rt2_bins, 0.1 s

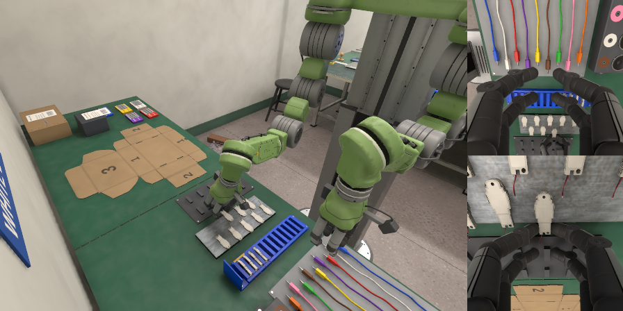R 550 -159 24, 1 -27 -96, 100 2 0, 14, tips 19 -15 147, 18 15 147, -18 15 146, -18 -16 146. L 505 174 164, 0 0 -100, 100 0 0, 17, tips 18 17 146, 18 -17 147, -18 -17 146, -18 17 146. Base. Camera 897 277 636, -55 -60 -59, -75 66 2

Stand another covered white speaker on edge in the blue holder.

0 128 128 128 128 128 128 255 128 128 128 128 128 128 128 128 128 128 128 128 128 128 128 128 128 128 218 128 128 128 128 128 128 128 128 128 128 128 128 128 128 128
